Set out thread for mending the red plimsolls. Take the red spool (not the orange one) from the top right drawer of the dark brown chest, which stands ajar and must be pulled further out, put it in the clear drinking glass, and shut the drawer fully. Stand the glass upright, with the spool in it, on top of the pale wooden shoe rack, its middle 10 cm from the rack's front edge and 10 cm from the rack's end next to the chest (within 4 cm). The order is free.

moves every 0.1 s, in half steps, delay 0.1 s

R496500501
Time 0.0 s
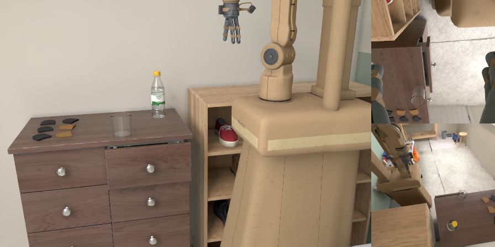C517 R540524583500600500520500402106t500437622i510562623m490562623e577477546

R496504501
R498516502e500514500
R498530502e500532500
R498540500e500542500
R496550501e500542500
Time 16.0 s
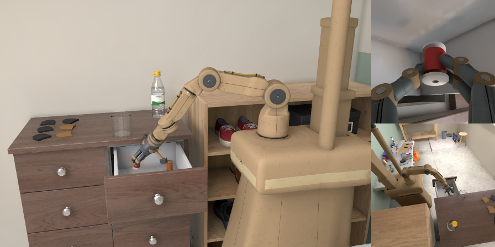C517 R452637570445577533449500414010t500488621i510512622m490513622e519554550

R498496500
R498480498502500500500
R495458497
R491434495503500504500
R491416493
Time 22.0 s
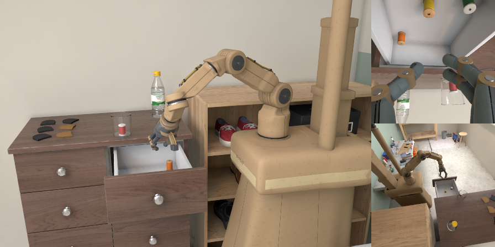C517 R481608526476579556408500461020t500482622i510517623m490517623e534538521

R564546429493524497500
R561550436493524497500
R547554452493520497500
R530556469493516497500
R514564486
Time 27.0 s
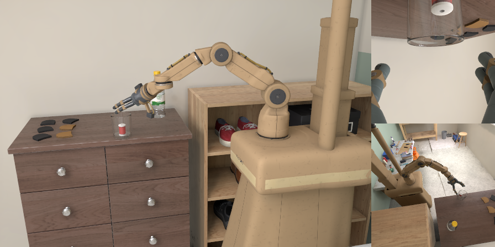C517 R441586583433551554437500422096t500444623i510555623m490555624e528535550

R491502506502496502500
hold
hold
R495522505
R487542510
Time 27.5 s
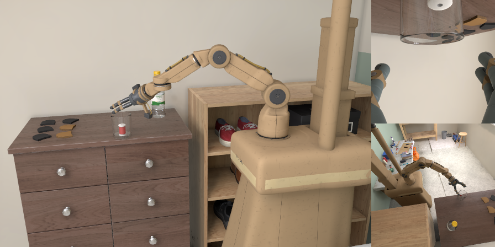C517 R439589584431550553439500421096t500444623i510555623m490555624e527536551

R484552513
R482554515
R484548513
R487538510
R495522505
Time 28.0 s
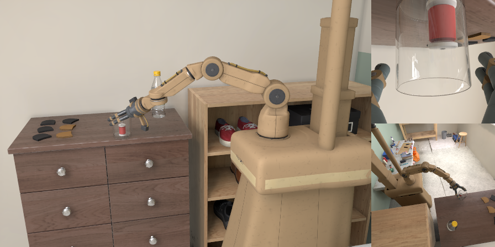C517 R435601587432550553439500421096t500444623i510555623m490555624e521547553

hold
hold
Rt500503500i500498500m500498500
R498500502t500509500i500492500m500493500
Rt500512500i500489500m500489500
Ri500489500m500489500
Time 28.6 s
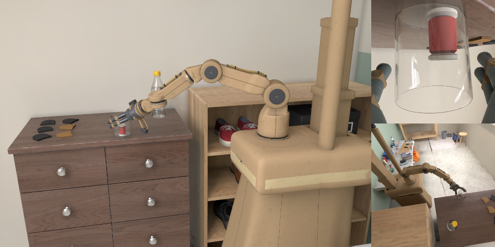C517 R435601587431550553439500421087t500449623i510550624m490551624e521548553

Rt500507500i500496500m500496500
Ri500496500m500496500
Rt500499501i500496500m500497500
Rt500508501i500489500m500489500
Rt500519499i500483499m500483499
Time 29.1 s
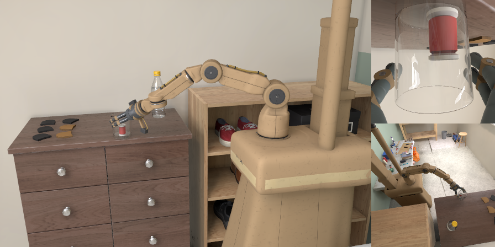C517 R435601587431550553439500421072t500455623i510542623m490542623e521548553

Rt500521499i500484499m500484499
R500496502t500525497i500479498m500480498
R502480500m500479498
R505460495
R515446490
R524440484
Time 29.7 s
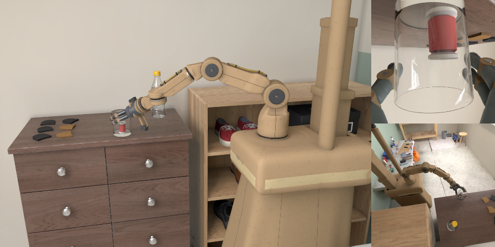C517 R437594586431550553439500421069t500458623i510541623m490541623e524542552

R524448484
R517462489
R507480495
hold
hold
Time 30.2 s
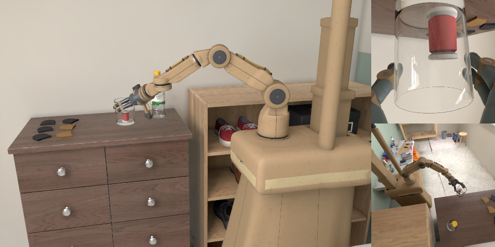C517 R440586583431550553439500421069t500458623i510541623m490541623e528535551

hold
R518490511500508500500
R537480527500514500500
R555472542500518500500
R569470552500522500500
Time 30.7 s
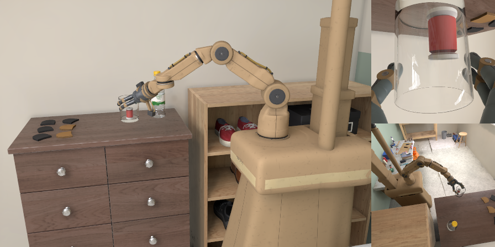C517 R447582588436550559432500426069t500458623i510541623m490541623e531530552

R578472559500524500500
R581476562500524498500
R583478562500524498500
R584478560500522500500
R584480560500522500500
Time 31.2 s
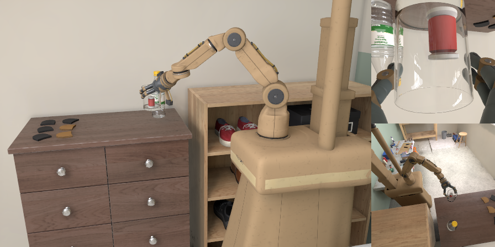C517 R472575606450550571418499443069t500458623i510541623m490541623e543520555

R584480560500522500500
R586482559500522498500
R586484559502522498500
R586484557502522500500
R586486555500522500500
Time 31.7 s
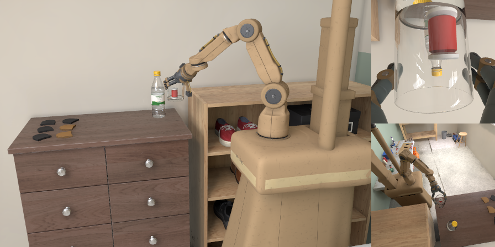C517 R493571620463550578409500458069t500458623i510541623m490541623e555514557

R588488555500524498500
R590490555500524498500
R589492553500522500500
R589494553502522500500
R589496553502524498500
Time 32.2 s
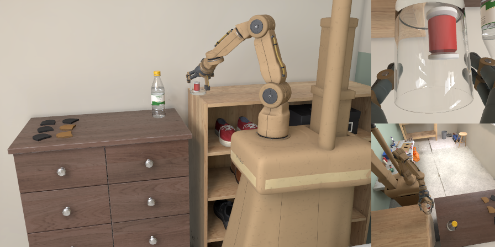C517 R520568636481550584402500478069t500458623i510541623m490541623e564512558

R587498549500524498500
R578504542500522500500
R564510534500522500500
R542520524500516498500
R520528513502510498500
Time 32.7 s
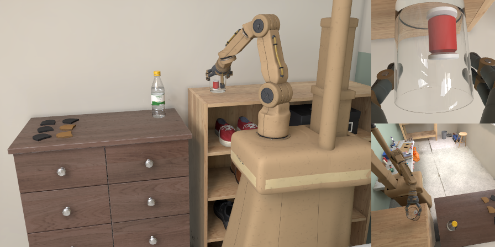C517 R537570645495550586400500494069t500458623i510541623m490541623e566512561

R507532505
R500532500500502500500t500517499i500484499m500484499
R500520500t500506500i500494500m500495500
Rt500499500i500501500m500501500
Rt500499500
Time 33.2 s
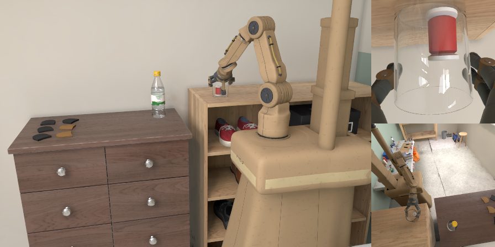C517 R538576646497550587400500496073t500455623i510543623m490543623e564513564

Rt500499500i500502500m500502500
Rt500498500i500502500m500502500
Rt500495500i500506500m500505500
Rt500493500i500507500m500507500
Rt500495500i500505500
Rm500503500
hold
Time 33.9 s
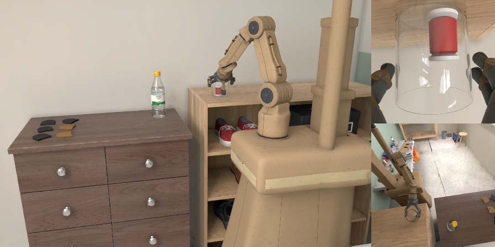C517 R538576646497550587400500496086t500449623i510550623m490550624e564513564

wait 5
R498500498
hold
hold
hold
R496486490t500496500i500505500m500505500
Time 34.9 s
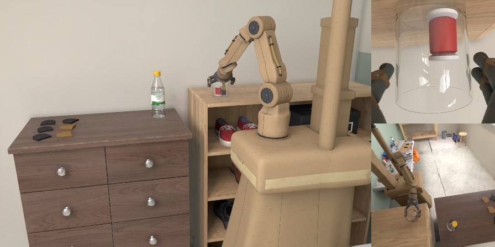C517 R538576645497550587400500496087t500449623i510550623m490550624e564513564

R499470478
R500454464
R501444455
R500444451
R498448452
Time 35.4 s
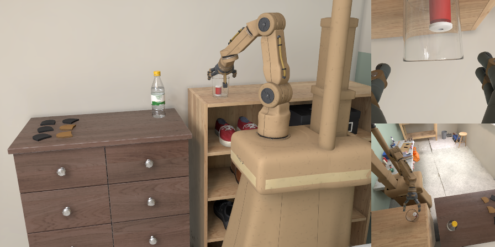C517 R539562634497550587400500496095t500445623i510554623m490555624e572510552

R498462462
R498476476
R498488490
R498496498
hold
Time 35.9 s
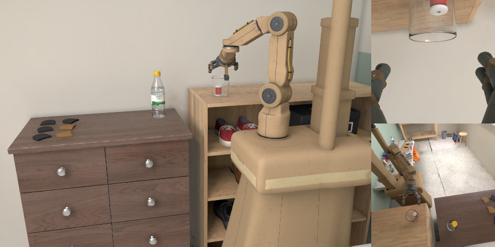C517 R539558629497550587400500496095t500445623i510554623m490555624e577510546

hold
hold
hold
hold
hold
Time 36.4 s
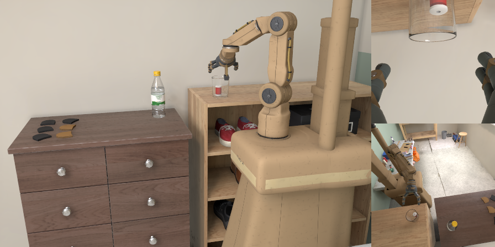C517 R539558629497550587400500496095t500445623i510554623m490555624e577510547

hold
hold
hold
hold
hold
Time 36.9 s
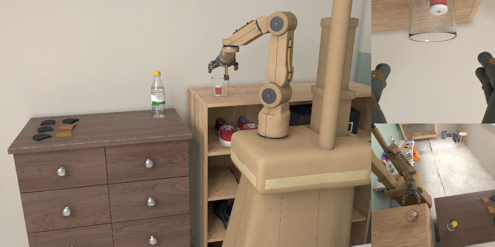C517 R539558629497550587400500496095t500445623i510554623m490555624e577510547

done
